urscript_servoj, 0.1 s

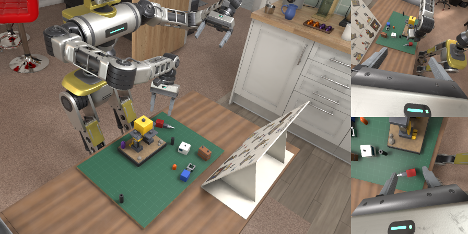R joints 89 1 -104 98 -98 99 165, 363 -3 901, 14 -36 -92, -93 -37 0, 66. L joints 44 64 -10 101 -55 99 -48, 384 271 1142, 3 -80 -59, -100 -4 0, 110. Torso joints 415. Base. Camera 920 -766 1666, -41 65 -64, 79 60 10
servoj([1.5593, 0.0216, -1.8066, 1.7060, -1.7120, 1.7200, 2.8808]) # right
rq_move(102) # right
servoj([0.7757, 1.1230, -0.1682, 1.7560, -0.9518, 1.7331, -0.8335]) # left
rq_move(0) # left
set_torso([0.415])
set_base([0.000, 0.000, 0.0000])

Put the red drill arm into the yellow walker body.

servoj([1.5432, 0.0200, -1.8207, 1.7008, -1.7311, 1.7046, 2.8823]) # right
servoj([0.7746, 1.1234, -0.1676, 1.7558, -0.9514, 1.7328, -0.8343]) # left
set_base([0.000, 0.000, 0.0001])
